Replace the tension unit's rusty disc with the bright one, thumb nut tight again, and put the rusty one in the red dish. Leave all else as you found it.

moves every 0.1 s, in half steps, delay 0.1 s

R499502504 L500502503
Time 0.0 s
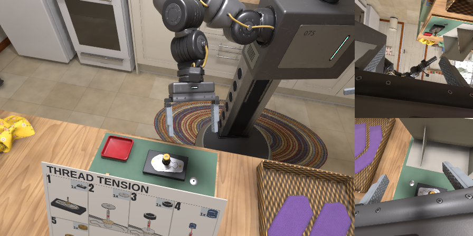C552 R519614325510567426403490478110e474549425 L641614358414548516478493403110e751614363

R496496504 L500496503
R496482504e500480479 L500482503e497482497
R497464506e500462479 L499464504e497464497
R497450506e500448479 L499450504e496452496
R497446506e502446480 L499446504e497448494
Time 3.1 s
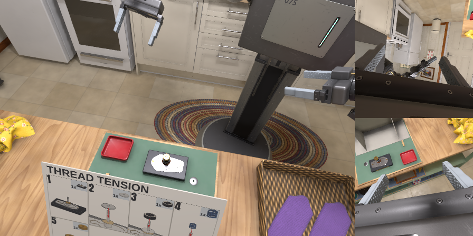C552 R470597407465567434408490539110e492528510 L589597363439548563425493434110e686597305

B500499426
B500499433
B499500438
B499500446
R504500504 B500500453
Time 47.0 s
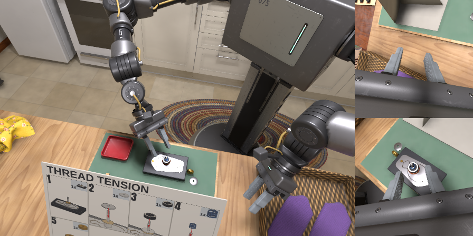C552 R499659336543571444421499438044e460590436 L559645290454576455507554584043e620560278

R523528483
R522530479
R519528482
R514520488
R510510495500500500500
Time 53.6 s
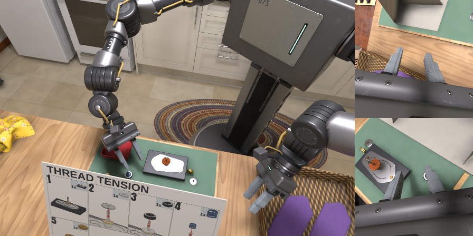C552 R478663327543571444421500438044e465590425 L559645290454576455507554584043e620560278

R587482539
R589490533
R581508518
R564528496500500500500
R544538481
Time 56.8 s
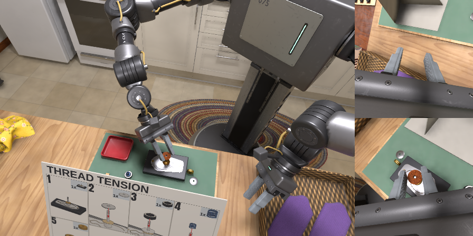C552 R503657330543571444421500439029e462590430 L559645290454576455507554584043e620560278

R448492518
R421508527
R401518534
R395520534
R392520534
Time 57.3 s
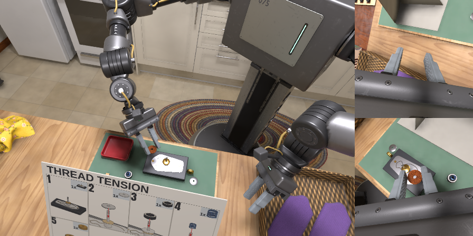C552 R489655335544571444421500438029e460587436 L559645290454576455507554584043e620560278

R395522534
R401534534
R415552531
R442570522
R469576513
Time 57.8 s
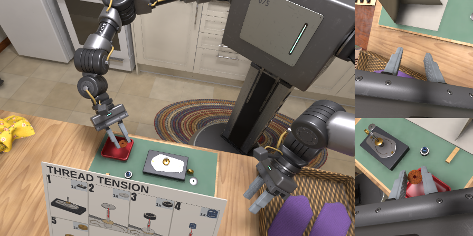C552 R462664343544571444421500438029e460590438 L559645290454576455507554584043e620560278

R495564506
R502542504
R504520504
R503506503
hold
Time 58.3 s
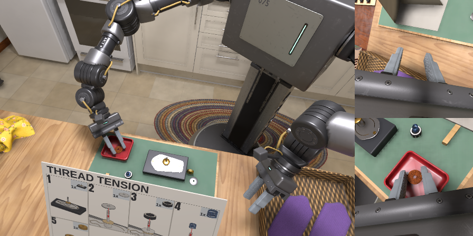C552 R459676344544571444421500438029e462595435 L559645290454576455507554584043e620560278

hold
R504502504500500500515
hold
hold
R503500503
R503492503
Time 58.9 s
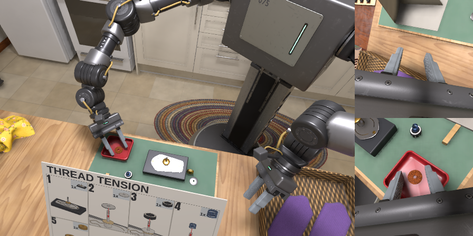C552 R459676344543571444421500438044e462595435 L559645290454576455507554584043e620560278

R503474503
R511452497501500501500
R522432485503498503500
R547434467504498504500
R571452443509498508500
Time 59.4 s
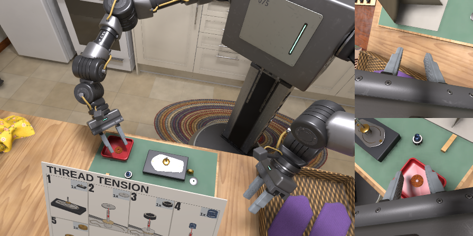C552 R460667343543572445421500438044e460590436 L559645290454576455507554584043e620560278

R592470427512498508500
R599478422513498509500
R604484428512498511500
R609486440512498511500
R616492457510498509500
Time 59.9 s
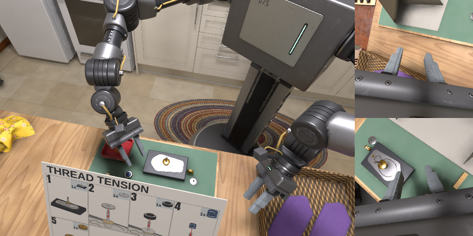C552 R484659324538580453422500437044e468582417 L559645290454576455507554584043e620560278

R622498474509498508500
R628504487507498507500
R629506502506498505500
R619516509506500505500
R600526510504500504500
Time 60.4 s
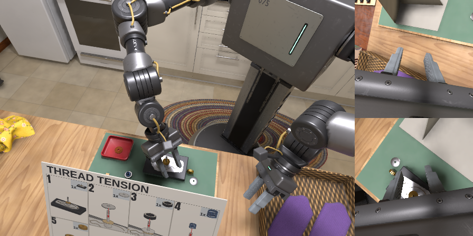C552 R511658318534585459423500436044e474582407 L559645290454576455507554584043e620560278

R570534507
R536536506503500500500
R510528504
hold
hold
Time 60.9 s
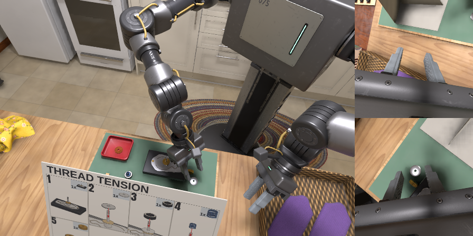C552 R526666319532587462423500436044e479587401 L559645290454576455507554584043e620560278

hold
hold
hold
R504516501
R507532498499498501500
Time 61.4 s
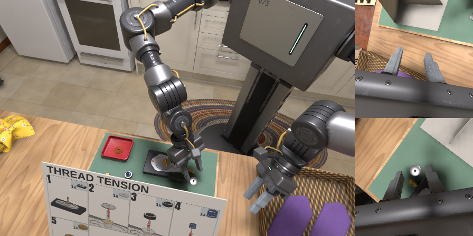C552 R526666319532587462423500436044e479587401 L559645290454576455507554584043e620560278

R513550495
R514554491
R512546492
R508528494
R504512498
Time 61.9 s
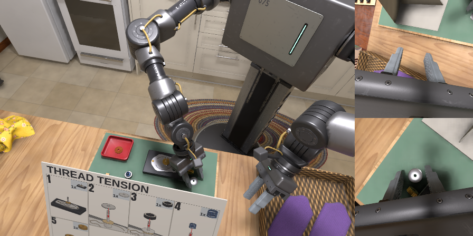C552 R528677317532587462424500435044e483594399 L559645290454576455507554584043e620560278

hold
hold
hold
R503504503500500500495
hold
hold
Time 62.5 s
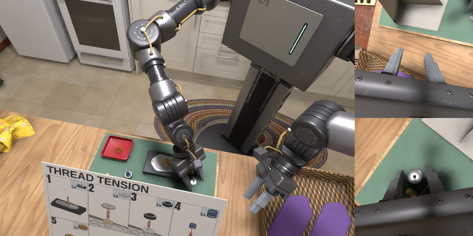C552 R528677317532587462424500435044e484595398 L559645290454576455507554584043e620560278

hold
R501504501499500501495
hold
R501504501500500500495
hold
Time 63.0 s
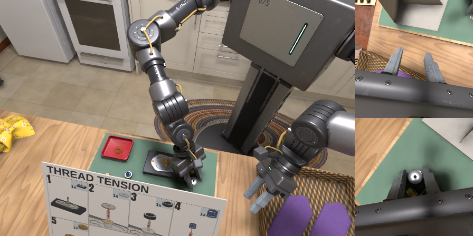C552 R528677317532586461424499435029e484595398 L559645290454576455507554584043e620560278

R501504501501502501495
hold
R501504501499500501495
hold
R501502501500500500500
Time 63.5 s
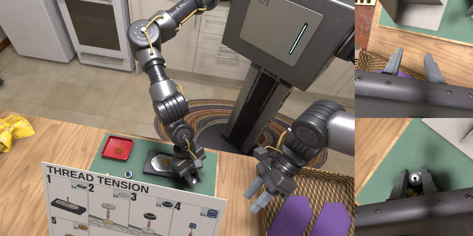C552 R528677317532587462424499435027e484595398 L559645290454576455507554584043e620560278

R501488501
R500466503
R495436506e489454498
R488418510e480438507
R474412520
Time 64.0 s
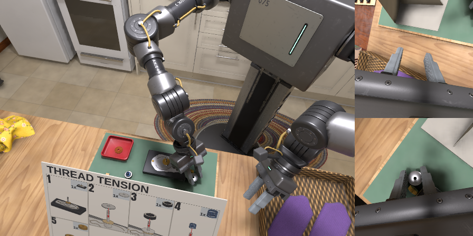C552 R527669317532587461424499436027e482590399 L559645290454576455507554584043e620560278

R460420526
R438444535500502500500
R423474543500504500500
R417496549500504500500
R424506544500504500500
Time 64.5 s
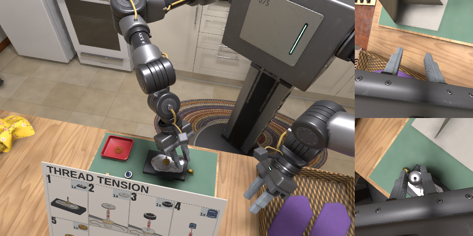C552 R514655325531587461422499437027e473578408 L559645290454576455507554584043e620560278

R446514532
R472516518
R490512507
hold
hold
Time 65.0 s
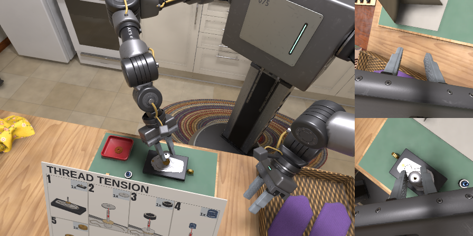C552 R504657330531587460422499438027e467579417 L559645290454576455507554584043e620560278

hold
R502504504501502499500
R503508503
R503516503
R501522501
R501530501
R502542504
